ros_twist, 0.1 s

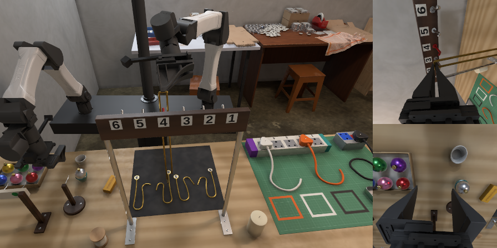R 400 -300 99, -1 0 -100, -1 100 0, 75. L 468 130 435, 94 19 -29, -28 -6 -96, 3. Camera 979 185 734, -78 1 -63, 1 100 1

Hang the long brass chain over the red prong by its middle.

right_twist: {linear: {x: 0.000, y: 0.000, z: 0.000}, angular: {x: 0.00, y: 0.00, z: 0.00}}
right_gripper: {position: 0.075}
left_twist: {linear: {x: 0.091, y: 0.008, z: -0.015}, angular: {x: -0.03, y: 0.01, z: 0.01}}
left_gripper: {position: 0.001}
